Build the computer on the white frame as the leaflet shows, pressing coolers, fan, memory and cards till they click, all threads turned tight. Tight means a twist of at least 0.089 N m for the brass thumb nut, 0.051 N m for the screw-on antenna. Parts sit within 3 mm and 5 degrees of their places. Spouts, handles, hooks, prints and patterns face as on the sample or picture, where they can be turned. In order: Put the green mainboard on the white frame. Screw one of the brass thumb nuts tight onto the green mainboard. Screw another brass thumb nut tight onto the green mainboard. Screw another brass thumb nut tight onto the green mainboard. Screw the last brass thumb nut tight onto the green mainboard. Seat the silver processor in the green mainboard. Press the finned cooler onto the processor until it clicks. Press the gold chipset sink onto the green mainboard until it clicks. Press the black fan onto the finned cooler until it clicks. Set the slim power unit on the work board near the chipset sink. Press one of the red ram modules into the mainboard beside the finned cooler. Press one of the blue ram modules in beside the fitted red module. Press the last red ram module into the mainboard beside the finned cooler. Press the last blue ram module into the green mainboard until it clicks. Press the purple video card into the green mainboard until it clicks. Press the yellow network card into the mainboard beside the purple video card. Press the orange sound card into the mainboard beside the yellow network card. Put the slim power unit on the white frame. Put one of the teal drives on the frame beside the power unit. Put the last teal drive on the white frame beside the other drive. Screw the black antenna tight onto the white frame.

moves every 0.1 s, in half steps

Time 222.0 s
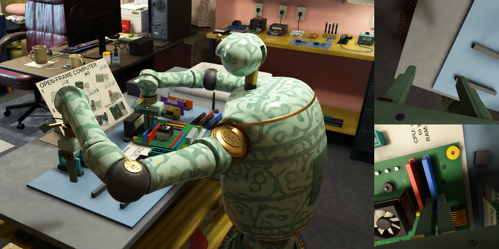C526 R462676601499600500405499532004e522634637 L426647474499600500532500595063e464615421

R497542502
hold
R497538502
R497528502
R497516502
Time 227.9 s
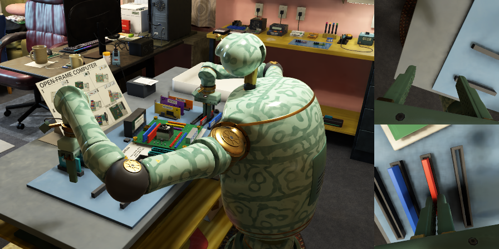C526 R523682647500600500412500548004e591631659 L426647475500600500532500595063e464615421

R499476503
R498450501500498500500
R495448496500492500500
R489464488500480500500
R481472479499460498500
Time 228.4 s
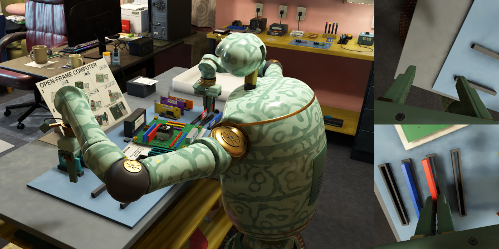C526 R522673645499600501409499542004e590629659 L426647475499600500532500595063e464615421

R475472468499440498500
R469472458500424500500
R466474452500416500500e470480503
R465476451497412499500e467476502
R465478451497410499500e463476500
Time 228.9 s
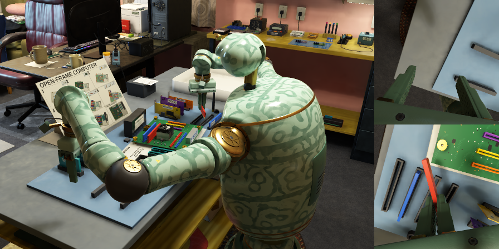C526 R515665634500600501403500475004e578626660 L426647475500600500532500595063e464616421

R464480449497410499500e462474498
R464480449500410500500e462476498
R466482448500410500500e461476496
R465484451498410501500
R465484451497412499500
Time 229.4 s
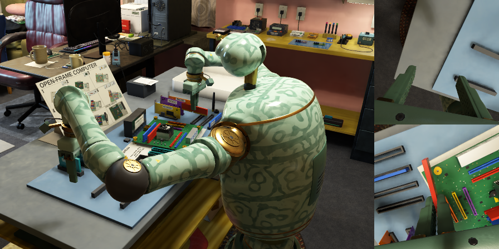C526 R507659620500600501453501412004e564620659 L426647475500600500532500595063e464615421

R465486451497412499500
R464488449500410500500
R464488449500410500500
R464488449498410501500
R465492451497410499500
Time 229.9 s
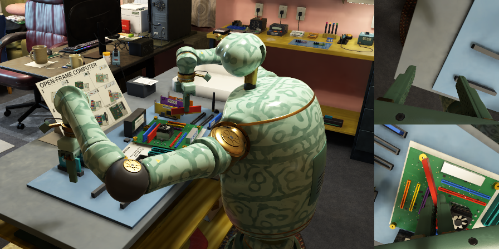C526 R498655606500600501533501406004e549614654 L426647475499600500532500595063e464615421

R465494451497412499500
R465496451498412501500
R467500454498420501500
R473512460498430501500
R480554472498450501500
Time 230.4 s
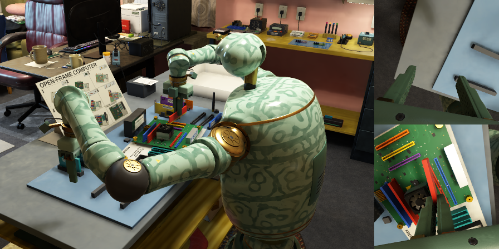C526 R490655594499600501589501454004e537609647 L426647475499600500532500595063e464615421

R487594485500468500500
R492596493
R496574497498496501500
R498542501
hold
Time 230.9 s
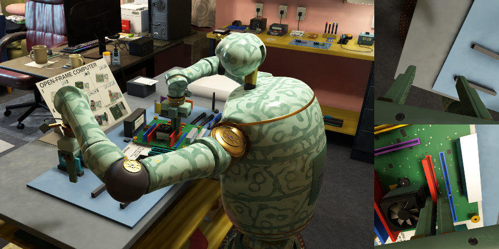C526 R489674591499600500595501467004e534620647 L426647475500600500532500595063e464615421

hold
hold
hold
R499504498499500498500
R500506496
R498508497499500498500
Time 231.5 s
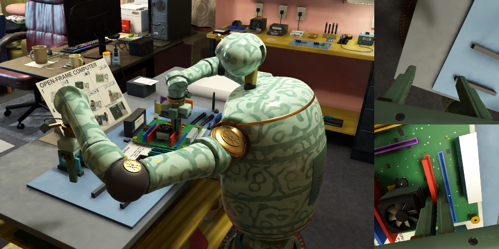C526 R489674591499600500594500467004e534620647 L426647475500600500532500595063e464615421

R497512499
R498518501
R498522501
R498528501
R498534501
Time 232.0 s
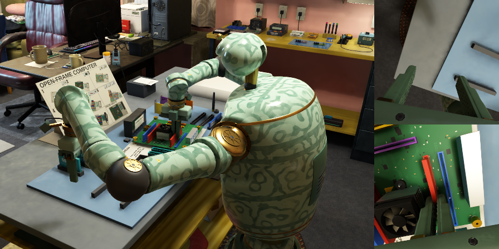C526 R489676591499600500594501467004e534622647 L426647475499600500532500595063e464615421

R498534501
R498540501
hold
R498536501
R498526501
R498514501
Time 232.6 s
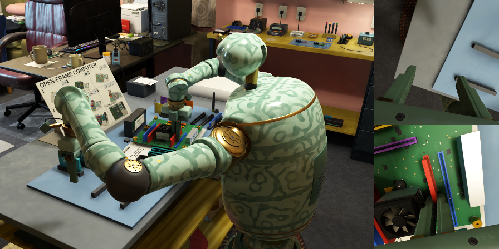C526 R489677591499600500594501467004e534622647 L426647475500600500532500595063e464615421

R498504501
R497496499
hold
R497494499
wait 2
R497498499
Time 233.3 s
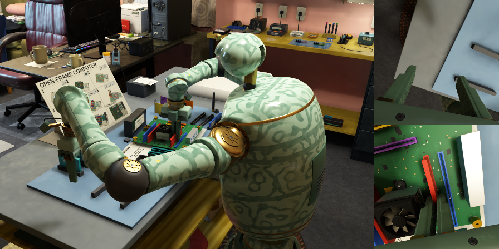C526 R489677591500600500595500467004e534621647 L426647475500600500532500595063e464615421

R497500499499500498510
R497502499499500498508
R498502501
hold
hold
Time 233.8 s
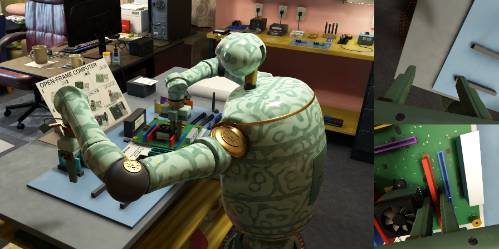C526 R489676591500600500595500467012e534621647 L426647475500600500532500595063e464615421

hold
R497488499
R496470500
R497454502
R497446504
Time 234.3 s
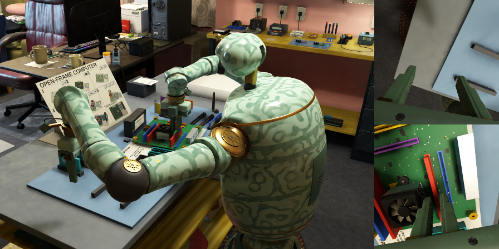C526 R489670591500600499594500467012e534618647 L426647475500600500532500595063e464615421

R505452509
R515466519500502500500
R531480540500504500500
R548490560500506500500
R563502575499506498500
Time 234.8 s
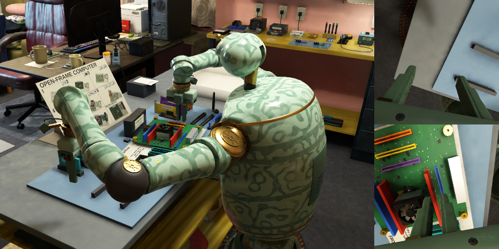C526 R496661599499600500594500465012e544613652 L426647475500600500532500595063e464615421

R570508584499508498500
R575514589501508497500
R576520590502508499500
R576526590502510499500
R575530589501510497500
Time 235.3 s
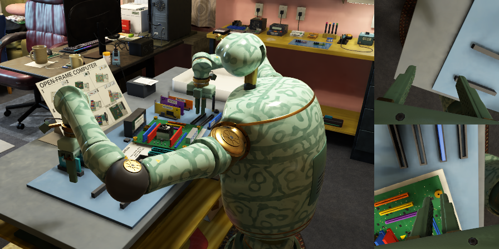C526 R516665621499600500591500458012e575617660 L426647475500600500532500595063e464615421

R568532581501508497500
R557536569501506497500
R541540548
R524538530502502499500
R509524516
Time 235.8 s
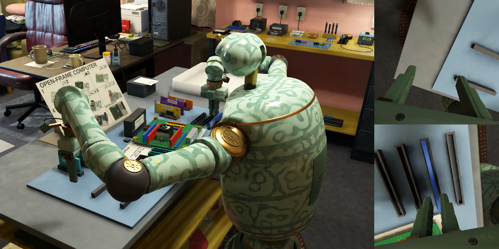C526 R530674637500600500588500453012e596623658 L426647475500600500532500595063e464615421

R501510506
hold
hold
R501510511500502500500
R506516519498502501500
R508520523
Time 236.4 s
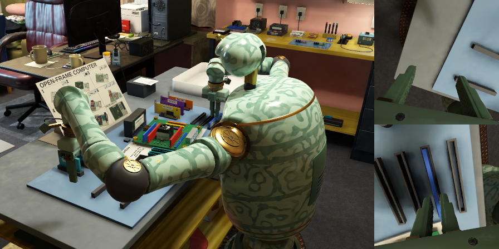C526 R531676639500600500588500452012e598624657 L426647475500600500532500595063e464615421

R505522518
R501530511
R498536505
R497526502
R498512501
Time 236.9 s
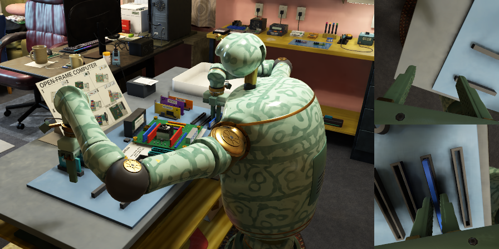C526 R532682642500600500588500452012e600626657 L426647475500600500532500595063e464615421

R498506501
hold
hold
R497502502500502500487
hold
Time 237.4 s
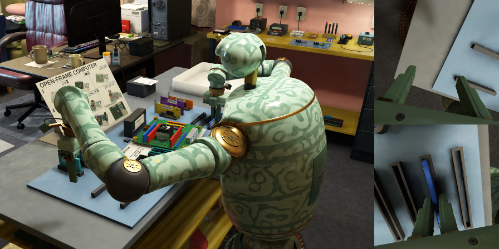C526 R532683642500600500588500452005e600626657 L426647475500600500532500595063e464615421

R498502501500500500500
hold
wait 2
R497476502
R496448500500502500500
R493436495500510500500
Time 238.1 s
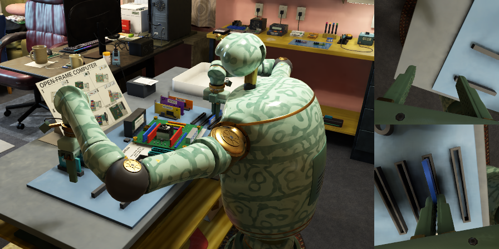C526 R532677641499600500587501452004e600625656 L426647475500600500532500595063e464615421

R487442489499520498500
R478456478499540498500
R470472467502560499500
R463480454502574499500
R460484449500584500500e460478506
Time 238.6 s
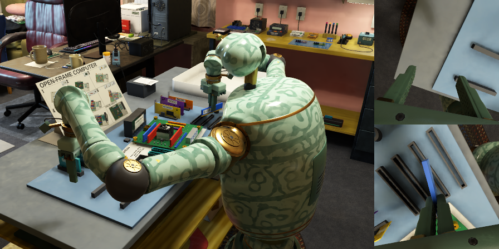C526 R527666634500600501560501420004e591622659 L426647475500600500532500595063e464615421

R459486447500590500500e455480505
R457488448500590500500
R456492447498590501500
R456492447498590501500
R458492446500590500500
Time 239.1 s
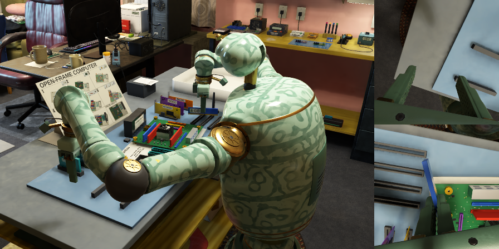C526 R516662620500600500482500402004e573619660 L426647475500600500532500595063e464615421

R457494448500590500500
R457496448500590500500
R456498447500590500500
R456500447500590500500
R456502447498590501500
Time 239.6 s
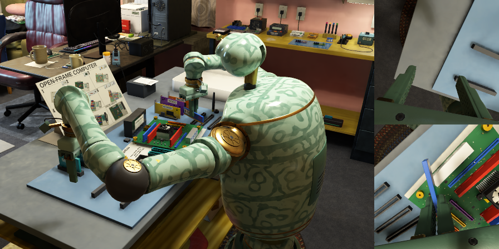C526 R505660605500600500416500446004e553621656 L426647475499600500532500595063e464615421

R459504447501590502500
R459506447501588502500
R461510451500582500500
R466518460500570500500
R474540471500550500500
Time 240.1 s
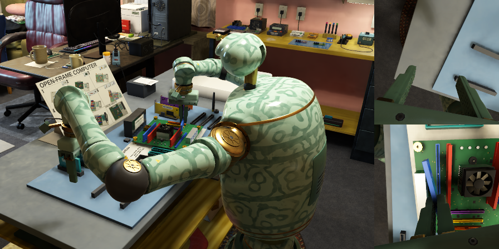C526 R496662592500600500402500518004e536627649 L426647475500600500532500595063e464615421

R485560481498532501500
R493558492
R497542499
R498524501500500500500
hold
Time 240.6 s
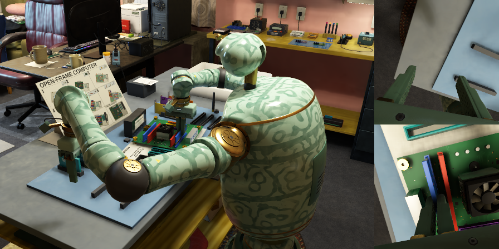C526 R494674589499600499405499532004e535635647 L426647475500600500532500595063e464615421

hold
hold
R497506499501500502500
R497510499
R497510499
R497508502
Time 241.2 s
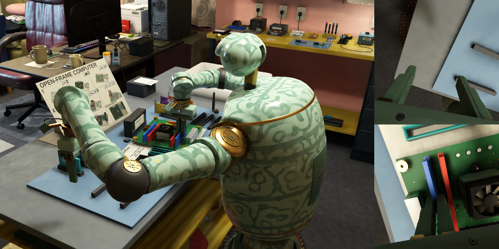C526 R494675589498600500405498533004e535636647 L426647475500600500532500595063e464615421

R497512502
R498518501
R498522501
R497526502
R497530502
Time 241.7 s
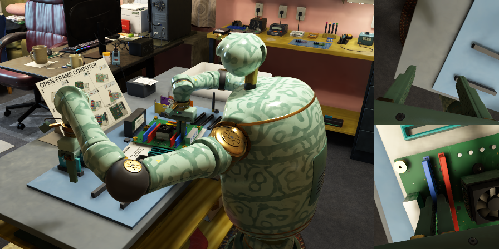C526 R494677589499600500405499533004e535637647 L426647475499600500532500595063e464615421

R497536502
R497540502
R497542502
hold
R497538502
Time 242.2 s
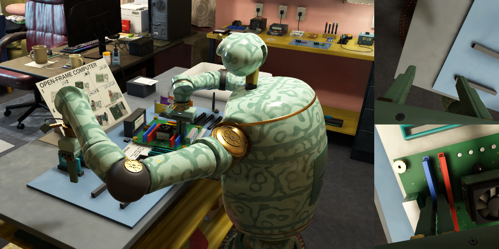C526 R494677589498600500405498533004e535637647 L426647474499600500532500595063e464615421

R497526502
R497514502
R496506500
R496500500
R496498500
hold
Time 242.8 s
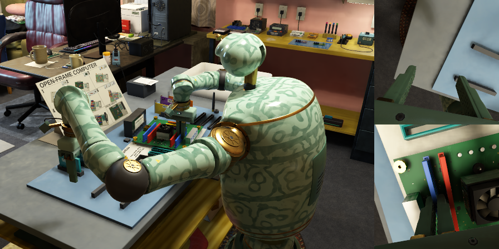C526 R494677589499600500405499533004e535637647 L426647475499600500532500595063e464615421

hold
R496496500
R496494500
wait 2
R496498500
R496500500500500500510
R496500500500500500508
hold
R498504501
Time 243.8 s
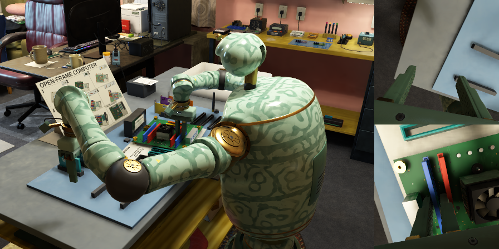C526 R494677589499600500405499533012e535637647 L426647475500600500532500595063e464615421

hold
hold
hold
R497476502
R497446502
R494432515500494500500
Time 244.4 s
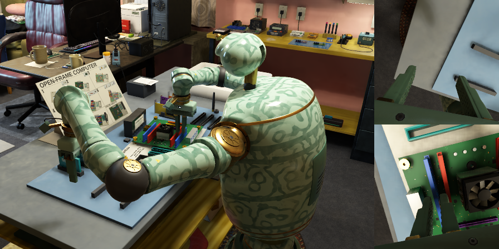C526 R494669589498600500405499532012e534633647 L426647475500600500532500595063e464615421

R493436532500486500500
R486452561500472500500
R481470589499460498500
R476480612499450498500
R474486625499446498500
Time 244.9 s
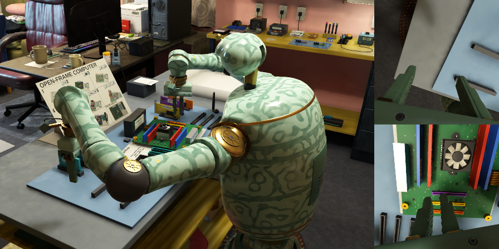C526 R490658611499600499400499499012e544622653 L426647475500600500532500595063e464615421

R473490628500442500500
R474494629500440500500
R472498630502442499500
R472504630502442499500
R472508630503442501500
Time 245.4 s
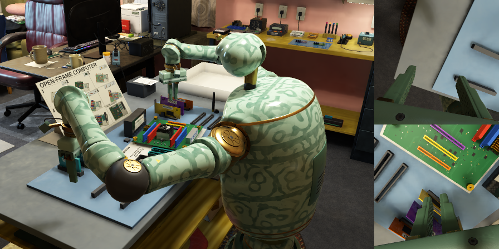C526 R484657644500600499414500449012e551615655 L426647475499600500532500595063e464615421

R474512629503442501500
R475516619503446501500
R475522603503452501500
R480530578503466501500
R484536550502478499500
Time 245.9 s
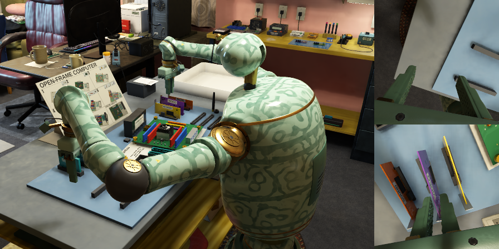C526 R479662670500600500441500419012e546615653 L426647475499600500532500595063e464615421

R490526524
R492512511
hold
R495504503500500500500
R497506502
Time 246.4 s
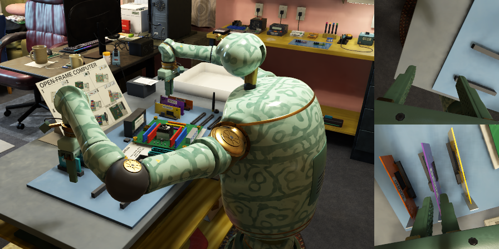C526 R479664672500600500444500417012e544616652 L426647475500600500532500595063e464615421

R505510497
R514514492
R519518489
R519524489
R510534494
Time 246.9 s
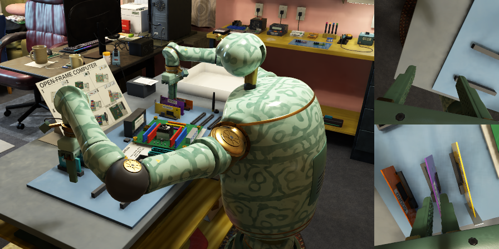C526 R484668669500600501444500417012e550618655 L426647475500600500532500595063e464615421

R500542500
R497548502
R497548502
R497536504498498501500
R496520505
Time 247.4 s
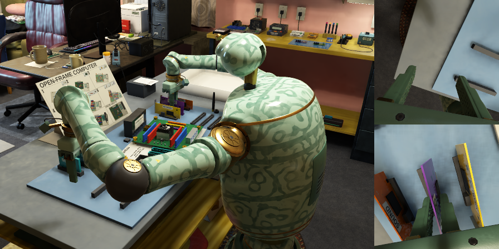C526 R484678669500600500444500417012e552623656 L426647475500600500532500595063e464615421

R495508503500500500500
hold
hold
R497504504500500500487
hold
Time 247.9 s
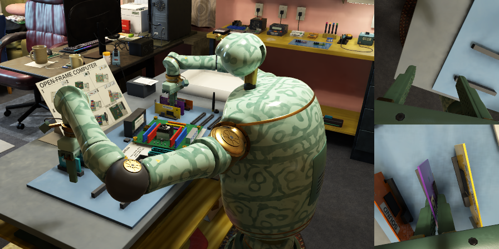C526 R484678668499600500444500417005e552624656 L426647475500600500532500595063e464615421

hold
hold
hold
hold
R499504507502502499510
R499504507502502499509
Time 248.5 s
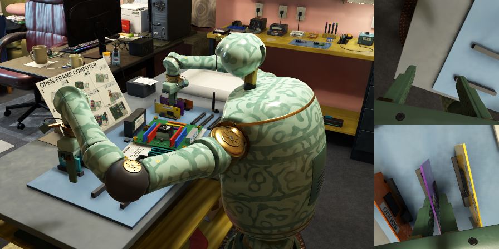C526 R484678668499600500444500417013e552624656 L426647475500600500532500595063e464615421

hold
hold
R494502501
R493498499
R495496498499500498487
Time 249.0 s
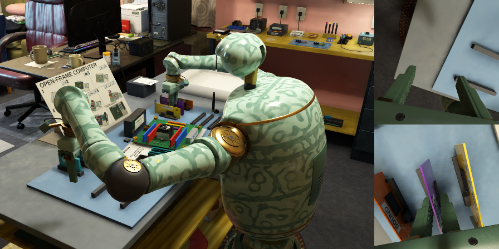C526 R484677668499600500444500417002e552623656 L426647475500600500532500595063e464615421

hold
hold
R496504505500500500500
hold
hold
R497486504
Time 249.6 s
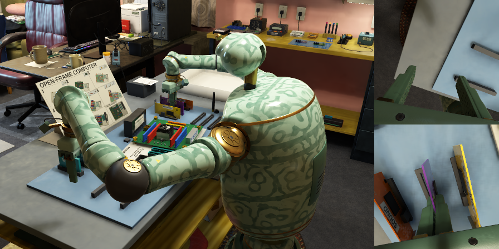C526 R483677668500600500444500417001e551623656 L426647475500600500532500595063e464615421

R497466504
R496444505
R495432503
R496412497500490500500
R497402490499478498500
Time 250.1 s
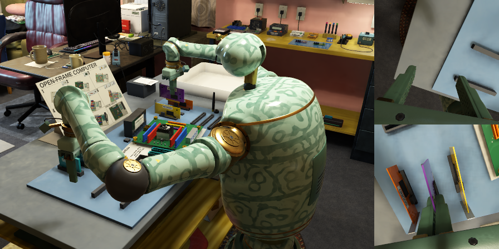C526 R484658667499600500448500414001e551615655 L426647475500600500532500595063e464615421

R495426480499458498500
R496466468499438498500
R497492463499422498500
R497496458500412500500
R499498453498408501500
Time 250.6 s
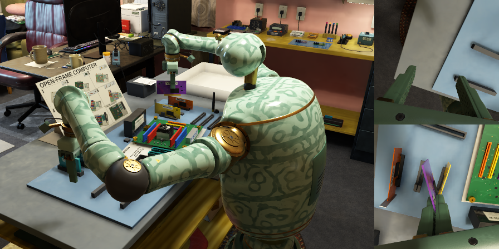C526 R484650657500600501511501401001e551608653 L426647475500600500532500595063e464615421

R499498453497408499500
R498502455499408498500
R497504454499408498500
R497502454497408499500
R497502454497408499500
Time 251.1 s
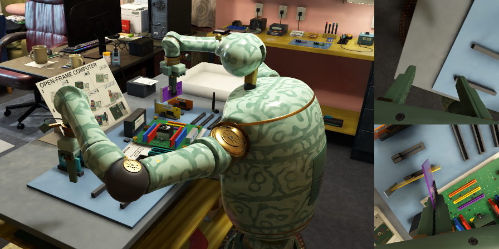C526 R484650644500600500582500442001e552605653 L426647475500600500532500595063e464615421

R497506454499410498500
R497506454500410500500
R499506453498408501500
R499508453497408499500
R497510454499408498500
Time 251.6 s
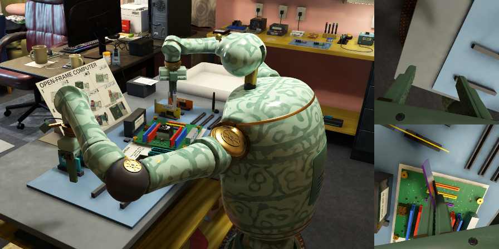C526 R485651631500600501597500523001e551603652 L426647475500600500532500595063e464615421

R497510454500408500500
R499512453500408500500
R499514453499410498500
R497518458499416498500
R497526465497428499500
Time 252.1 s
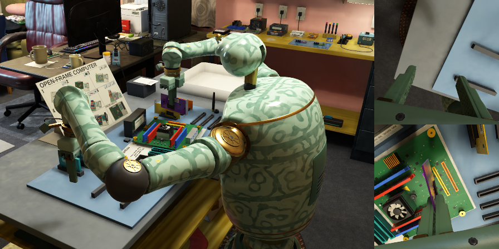C526 R485655619499600501551499586001e548602650 L426647475500600500532500595063e464615421

R497554474497448499500
R497580483498468501500
R498566492500484500500
R497532499
R498510501
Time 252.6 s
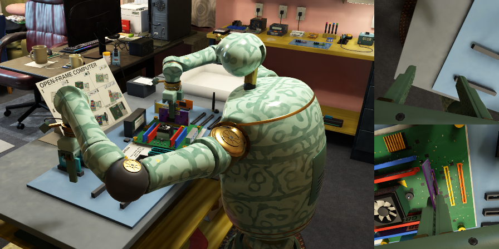C526 R485667616499600501532499595001e545608651 L426647475500600500532500595063e464615421

hold
hold
hold
R497506502498502501500
R494510501
R494510501497500499500
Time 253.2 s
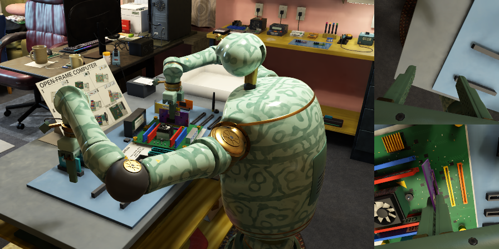C526 R485669616498600500533500595001e545609651 L426647475500600500532500595063e464615421

R496510500
R498512501
R498518501
R497522502
R497526502
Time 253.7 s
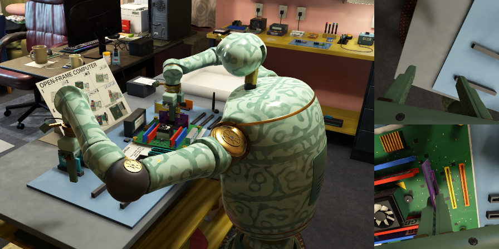C526 R485670616498600500532501595001e545610651 L426647475499600500532500595063e464615421

R495534503
R495540503
R497542502
R497540502
R497538502
R497536502
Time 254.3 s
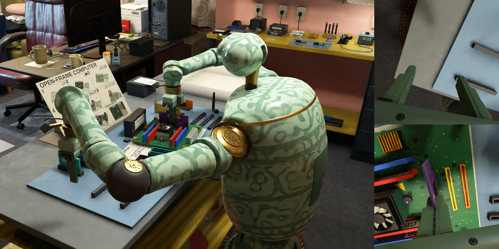C526 R484672616499600500532501595001e545610651 L426647474499600500532500595063e464615421

R497524502
R497512502
R497502502
R497496502
hold
